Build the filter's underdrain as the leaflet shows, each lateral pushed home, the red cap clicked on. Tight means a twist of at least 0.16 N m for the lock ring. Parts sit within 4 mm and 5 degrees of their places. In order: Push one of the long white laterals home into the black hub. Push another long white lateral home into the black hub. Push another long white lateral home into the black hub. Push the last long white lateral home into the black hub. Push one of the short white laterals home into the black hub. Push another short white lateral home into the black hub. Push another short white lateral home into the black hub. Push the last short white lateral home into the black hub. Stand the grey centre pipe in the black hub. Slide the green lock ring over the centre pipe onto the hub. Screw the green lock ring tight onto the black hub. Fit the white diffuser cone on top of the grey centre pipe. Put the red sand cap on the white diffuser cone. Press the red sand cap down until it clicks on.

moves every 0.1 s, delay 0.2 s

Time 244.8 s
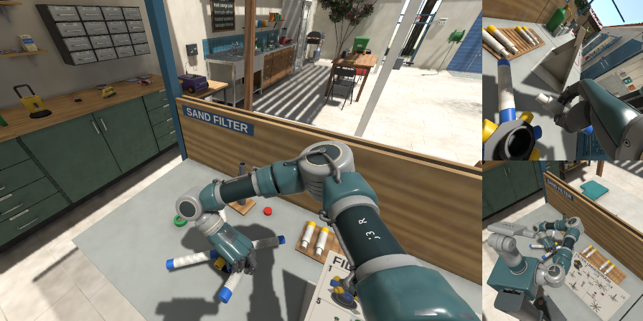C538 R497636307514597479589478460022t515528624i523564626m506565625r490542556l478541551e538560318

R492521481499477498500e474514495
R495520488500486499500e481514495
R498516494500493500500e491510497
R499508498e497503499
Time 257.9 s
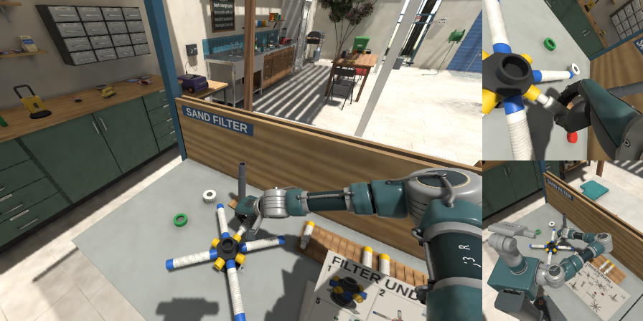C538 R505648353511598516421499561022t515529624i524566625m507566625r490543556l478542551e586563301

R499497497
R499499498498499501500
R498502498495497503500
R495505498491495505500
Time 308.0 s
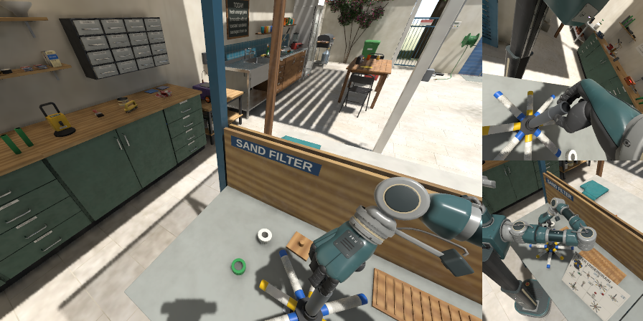C538 R544609288500600500410500457020t515529624i522565628m504563628r490540566l478539560e620557244

hold
hold
R499500499
hold
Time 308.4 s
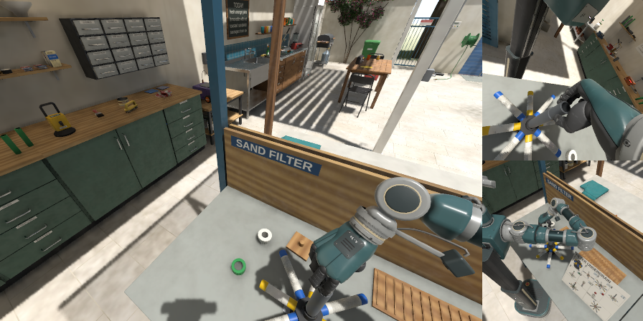C538 R544609288500600500410500457020t515529624i522565628m504563628r490540566l478539560e620557244

R499501499
R499502498
R499503498
R499503498
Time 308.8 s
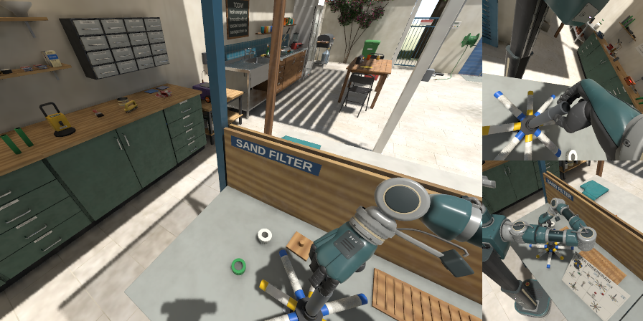C538 R544609288500600500410500457020t515529624i522565628m504563628r490540566l478539560e620557244

R498503499
R498503499
hold
R499501499
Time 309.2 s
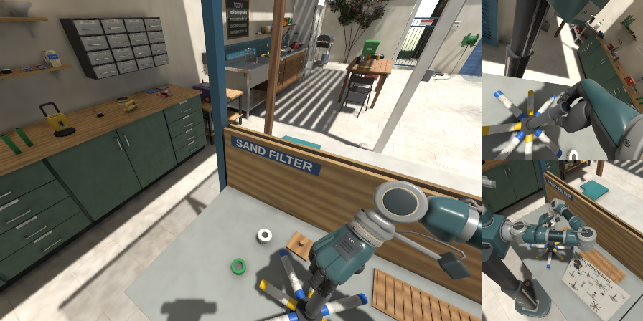C538 R544611288500600500410500457020t515529624i522565628m504563628r490540566l478539560e620557244

hold
hold
R499499498
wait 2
R503501502499500502500
R506503505498500504500
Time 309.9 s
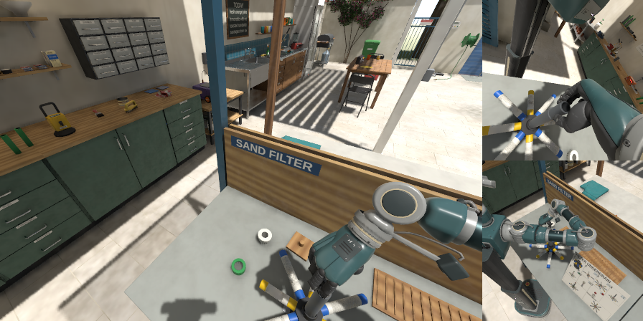C538 R544611287500600500410500457020t515529624i522565628m504563628r490540566l478539560e620557244

R507507505497500504500
R505511503498500503500
R501511501
R499508500
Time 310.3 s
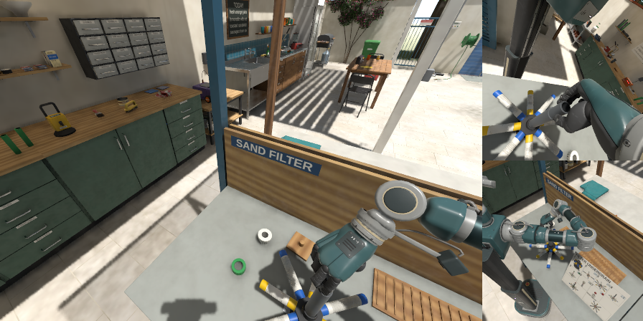C538 R546613289496600497410495457020t515529624i522565628m504563628r490540566l478539560e620557244

R499504499
R499501498
hold
hold
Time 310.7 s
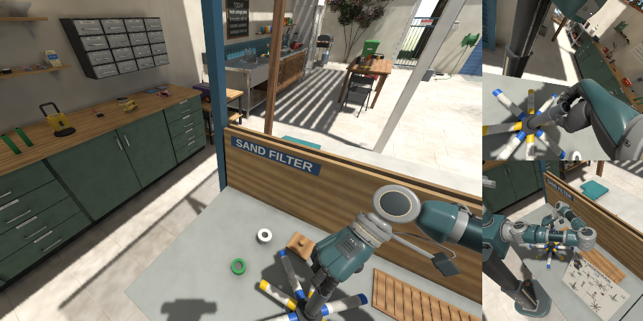C538 R546616290495600496410494457020t515529624i522565628m504563628r490540566l478539560e620557244

hold
Rt499500500i500498500m500497499
R499499499t501500500i500499500m500499500
R499498499t500499500i500501500m500501500
R499496499t500499500i499502500m500502500
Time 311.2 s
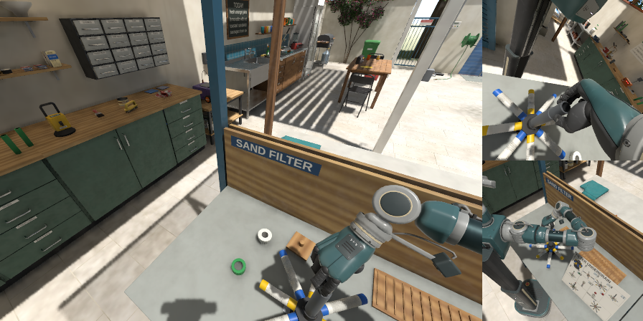C538 R547616290495600497410494457021t515528624i522565628m503563628r490540566l478539560e620557244

R499489499t500499500i499503500m500503500
R498482501499500500500t500498500i499503500m500503500
R496478512498503499500t500492500i500509498m500509499
R492481525496507497500t500487500i501512497m501512498
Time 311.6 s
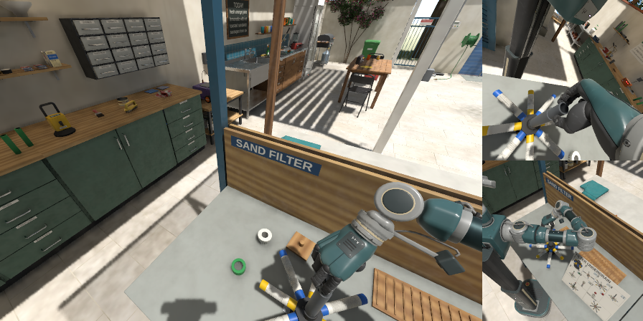C538 R547614290495600496410494457025t515526624i521568628m503565628r490540566l478539560e620557244

R486501540494511496500t500483500i502514498m502515498
R481523549492514496500t500482500i502514499m502515499
R476538550491516496500t500488500m502511499e481501556
R472543546491516496500t500495500e477501554
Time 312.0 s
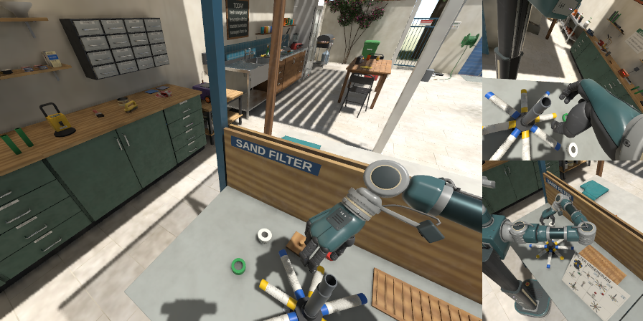C538 R543610302497599490406494468054t515511624i522581626m505580626r490540566l478539560e618557253

R468545540491516496500t500501500i501502500e474505550
R464547534491517497500e470513548
R461548528491517497500i501500500
R459549524491516498500
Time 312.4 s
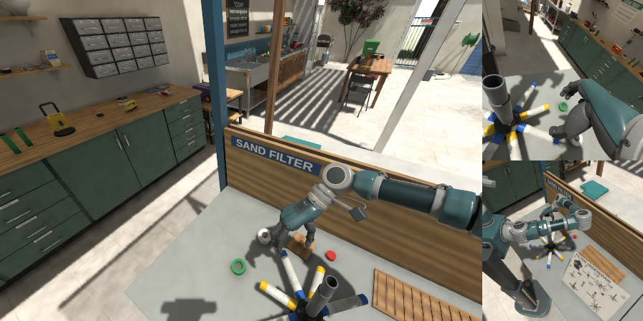C538 R532627319498597476401496490069t515504624i523588626m506588625r490540566l478539560e609558275

R456549518491516499500
R454550512491516500500
R454550507492515500500
R456550503493513500500e464532519
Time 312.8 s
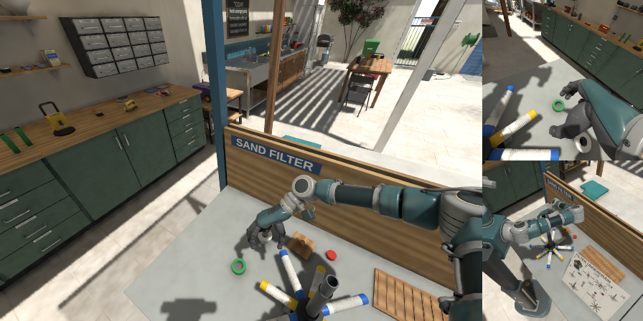C538 R516646328494593464401498513068t515505624i524588626m506589625r490540566l478539560e596566292

R462547500495511501500e467530514
R469543498496509501500
R481535497498506500500
R490525498499503500500
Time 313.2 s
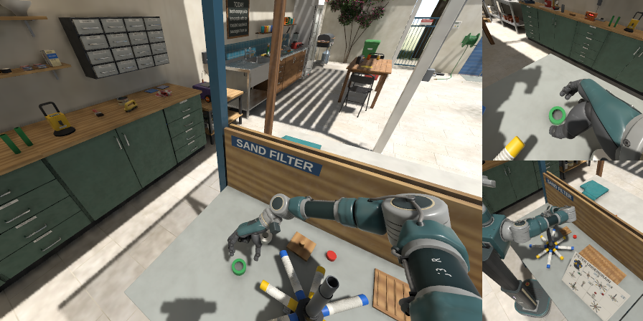C538 R499665330486589456404500529068t515505624i524588626m506589625r490540566l478539560e582579300

R496513499
hold
hold
hold
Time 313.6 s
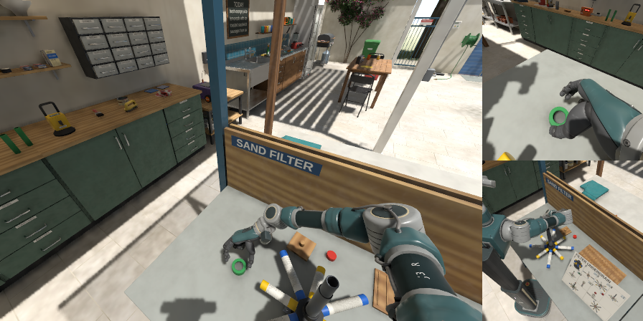C538 R495674330484588454406500533068t515505624i524588626m506589625r490540566l478539560e576587301

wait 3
R501508499t500502500m500499500
R502515500t500507500i499497500m500496500r500500498l501500499
R501520499t500502500i499500500m500499500r500500499l501500500
R500518500t500508500i500496500m500496500r500500499l501500499
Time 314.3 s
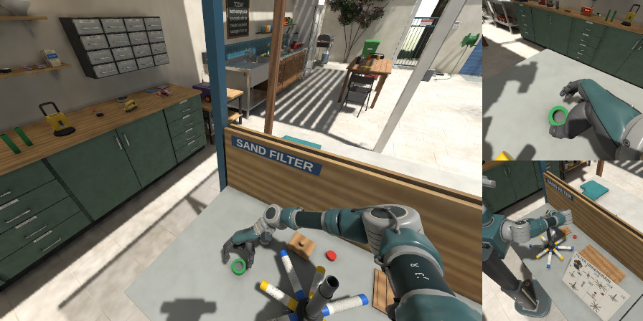C538 R496676330484588455406500533067t515506624i524588626m506588625r490540566l478539560e576587301

R499516498t500498500i500499500m500501500r500500501l500500501
R499512499m500501500l500500501
Ri500501500m500501500l500500501
R500502499
